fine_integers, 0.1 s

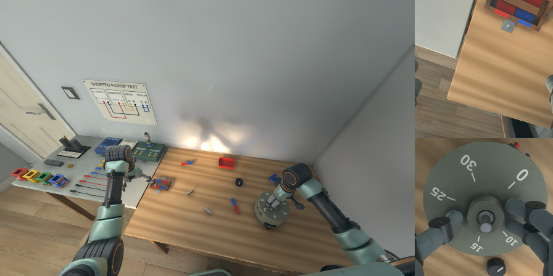R 368 -369 128, 0 0 -100, -37 93 0, 44, tips 0 -31 146, 12 30 146, -12 30 147. L 530 272 158, 0 0 -100, 0 -100 0, 126, tips 0 75 145, 12 -74 147, -12 -74 147. Base. Camera 136 -12 791, 74 -10 -67, -14 -99 0
36807,-36884,12764,5895,-30855,-28,4377,0,-3080,14570,1151,3015,14644,-1152,2999,14658,52958,27175,15774,-31414,1,33,12610,0,7515,14544,1152,-7409,14653,-1152,-7409,14653,0,0,0

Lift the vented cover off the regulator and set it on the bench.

36813,-36875,12511,5893,-30868,-17,3495,0,-2579,14569,1151,2513,14644,-1152,2498,14658,52964,27174,15773,-31419,0,15,12610,0,7515,14544,1152,-7410,14652,-1151,-7410,14652,-18,-1,1
